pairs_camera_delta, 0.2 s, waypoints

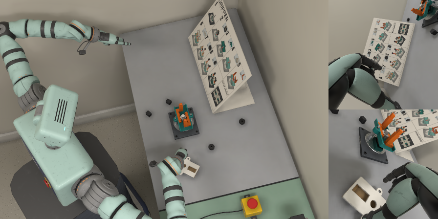R 68 210 1880, 7 44 90, 48 -80 35, 48, tips 12 -2 104, 12 80 105, 6 37 62. L -193 -279 1958, 38 9 92, -92 -5 39, 61, tips 13 11 103, 13 -89 104, 5 -37 63. Base. Camera 1838, -7 -44 -89

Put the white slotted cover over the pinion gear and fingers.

R: position x=+0 y=+5 z=+9 rotation rx=-0.1 ry=+0.0 rz=-0.1 grip=-1 thumb thumb_x=+0 thumb_y=+0 thumb_z=+0 index index_x=+0 index_y=+0 index_z=+0 middle middle_x=+0 middle_y=+0 middle_z=+0 | L: position x=+0 y=+0 z=+0 grip=-1 thumb thumb_x=+0 thumb_y=+0 thumb_z=+0 index index_x=+0 index_y=+0 index_z=+0 middle middle_x=+0 middle_y=+0 middle_z=+0 | base forward=+0 left=+0 turn_left=+0.0
